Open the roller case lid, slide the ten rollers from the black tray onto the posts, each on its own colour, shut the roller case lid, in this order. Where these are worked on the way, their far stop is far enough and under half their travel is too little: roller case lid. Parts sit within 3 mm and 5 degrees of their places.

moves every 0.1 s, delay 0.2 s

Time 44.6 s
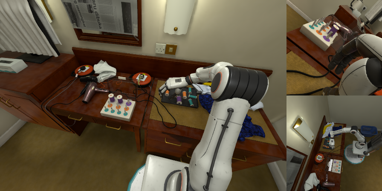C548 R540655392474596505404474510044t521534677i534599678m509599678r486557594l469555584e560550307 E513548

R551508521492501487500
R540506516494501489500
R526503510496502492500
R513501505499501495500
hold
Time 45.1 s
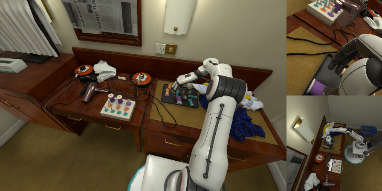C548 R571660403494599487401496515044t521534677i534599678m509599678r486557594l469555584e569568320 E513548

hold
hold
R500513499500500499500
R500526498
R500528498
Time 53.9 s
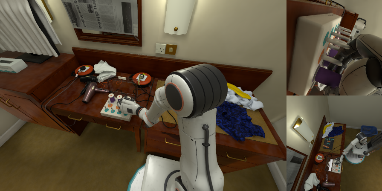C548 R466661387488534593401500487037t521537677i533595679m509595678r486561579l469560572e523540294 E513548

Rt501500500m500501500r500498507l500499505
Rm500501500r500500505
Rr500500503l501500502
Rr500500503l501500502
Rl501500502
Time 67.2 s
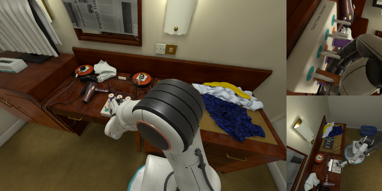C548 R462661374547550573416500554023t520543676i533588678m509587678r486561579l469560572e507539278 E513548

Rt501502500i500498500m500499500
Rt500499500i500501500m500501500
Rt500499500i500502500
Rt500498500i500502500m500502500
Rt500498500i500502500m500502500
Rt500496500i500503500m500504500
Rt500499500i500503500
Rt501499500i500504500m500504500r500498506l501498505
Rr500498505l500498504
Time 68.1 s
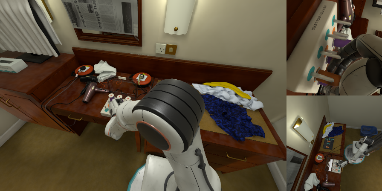C548 R462661374547550573416500554032t520539676i534592679m509592678r486561579l469560572e507539278 E513548

Ri500501500r500497510l501497508
Rl500499505
Rt500499501r500500505l500500504
R500496498r500500503l500500502
R498491496i500500499r500500503l500500502
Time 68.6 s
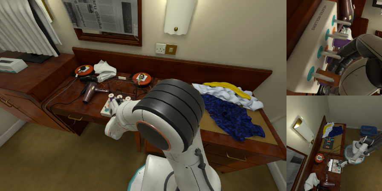C548 R462661374547550573416500554035t521539676i534595679m509595678r486557590l469556581e507539278 E513548

R495480491l501500502
R494470487500501501500r500500502l501500502
R502465487499505504500
R515464492499510507500l500499501
R533468501498516511500l500499501
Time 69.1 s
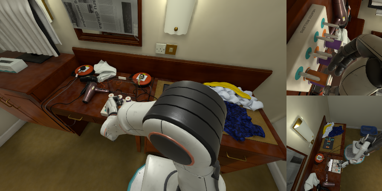C548 R460651370547550572417499555036t521538677i534595678m509595678r486557593l470556584e512536273 E513548

R549473509498522515500
R559478513499526517500
R563481515500528518500
R565484515500529518500
R565487515500530517500
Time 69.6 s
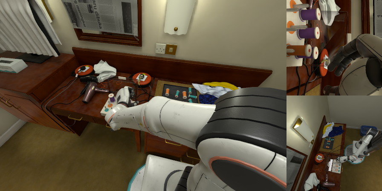C548 R483637372554566552444482581036t521538677i534595678m509595678r486557594l470555585e528530263 E513548

R567490516501532517500
R568493516502532516500
R568498515503533515500
R568503515503534514500
R567508515502533513500
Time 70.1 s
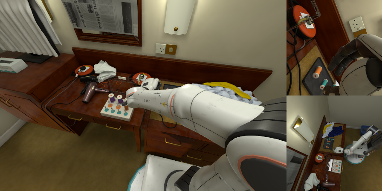C548 R518633379548585522504472596036t521538677i534595678m509595678r486557594l470555585e536529259 E513548

R569511514502533513500
R567515513503533512500
R566519513503533511500
R565523513503532510500
R566525512504532510500
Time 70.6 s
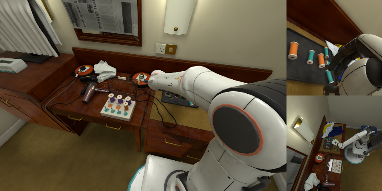C548 R553640386529596501566480573036t521538677i534595678m509595678r486557594l470555585e536530270 E513548

R564527510505531510500
R562529509505529509500
R557528508505527507500
R550525507504523506500
R535517504503516503500
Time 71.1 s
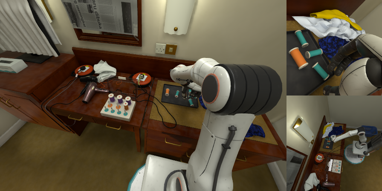C548 R582653391508600496595494529036t521538677i534595678m509595678r486557594l470555585e543537291 E513548

R521510501502510501500
R508503500502504500500
R503501499
hold
hold
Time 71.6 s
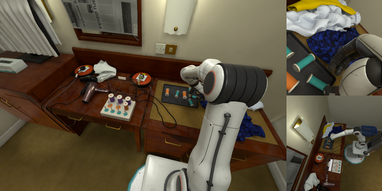C548 R598662394499600500600501503036t521538677i534595678m509595678r486557594l470555585e549543301 E513548

hold
hold
R500499499
R499499499
hold
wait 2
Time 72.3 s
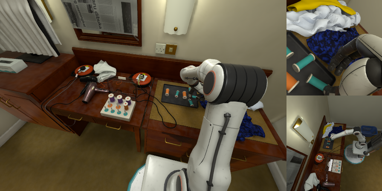C548 R598662394500600500600500503036t521538677i534595678m509595678r486557594l470555585e549543301 E513548

R499512499t501503500i500497501m500497500
R498524500t501505499i500499500m500498499r500500499l501500499
R499526500t500502500i500499500m500498500r499500500l501500500
R500520499i500498500m500499500
R500516498i500498500
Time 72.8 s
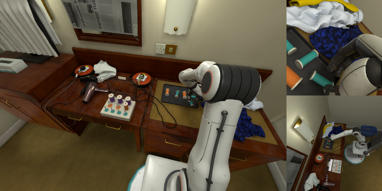C548 R597669394500600500600500503030t521541677i534593678m509593678r486557594l470555584e550545304 E513548

R500513498
R500509499
R500506499
hold
hold
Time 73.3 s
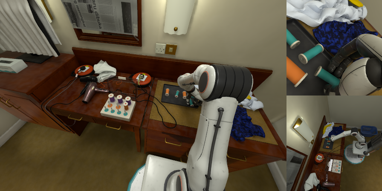C548 R597677394500600500600500503030t521541677i533592678m509592678r485557594l470555585e550548308 E513548

hold
Rt500506500i500495500m500495500
hold
Rt500506500i500495500m500495500
Rt500506500i500495500m500495500
Rt500506499i500495500m500495500
Rt500503499i500499500m500499500
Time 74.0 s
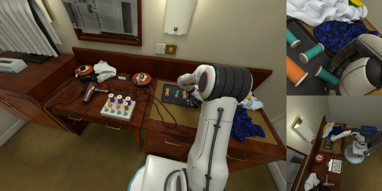C548 R597677394500600500600500503021t521545677i534587678m509587678r485557594l470555585e550549308 E513548

Rt501507498i499499499m500498499r500500499l500500499
Rt501511497i499497499m500497498r500500496l500500496
Rt501512496i499495498m500495497l501500496
Rt501511497r500500496l501501496
R500498499t501511497i499494498m500494498r500500496l501501496
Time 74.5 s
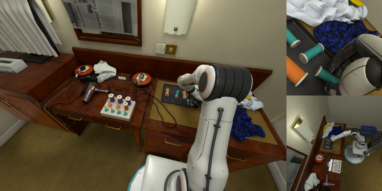C548 R597677394500600500600500503018t521547677i533586678m509586678r486557592l470555583e550549308 E513548

R500493499r500501496
R498485499499499499500r500501496l501501497
R493474499498497498500r500501496l500501497
R482469498496491496500
R466471495493483492500r500501496l500501497
